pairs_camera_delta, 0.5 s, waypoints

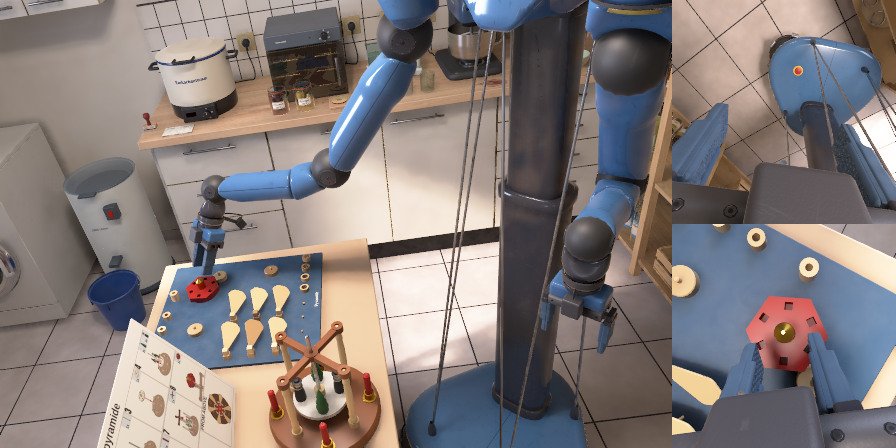R -364 115 1522, -23 92 32, -62 -39 68, 42. L 451 205 1058, 13 81 57, -75 -29 59, 94. Base. Camera 1008, -14 -81 -57

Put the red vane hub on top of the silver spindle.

R: position x=-12 y=+47 z=+16 rotation rx=+0.8 ry=-0.2 rz=+0.2 | L: position x=+0 y=+0 z=+0 | base forward=+0 left=+0 turn_left=+0.0
